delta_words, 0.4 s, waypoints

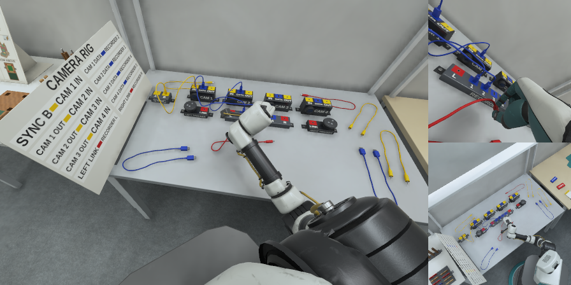R 189 542 520, 22 95 22, 29 -28 91, 0, tips 15 37 125, 16 59 126, 7 45 64, -10 43 57, -22 42 51. Base. Head -29 50. Camera 1403, 2 80 60, 100 -3 0

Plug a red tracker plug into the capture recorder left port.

R left 28 up 11 away 37 tipaway 3 cw 22 tipleft 20t501509497i501491497m500500500r500500500l501499500 B500500500
